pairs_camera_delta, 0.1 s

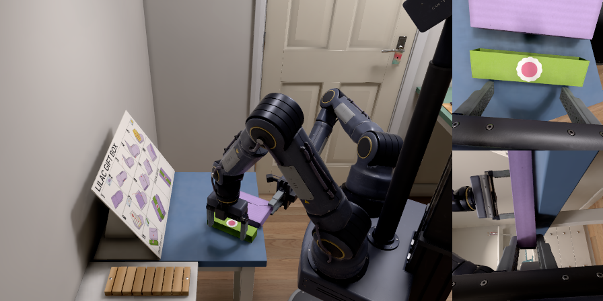R 151 190 1267, -56 46 -69, -2 82 56, 25. L 2 238 1157, -1 83 56, 87 28 -40, 100. Base. Camera 880, 1 -83 -56

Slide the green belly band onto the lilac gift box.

R: position x=+0 y=+0 z=+0 rotation rx=-0.2 ry=-0.3 rz=+0.3 grip=-4 | L: position x=+0 y=+8 z=+5 rotation rx=+0.0 ry=-0.1 rz=+0.0 | base forward=+0 left=+0 turn_left=+0.0
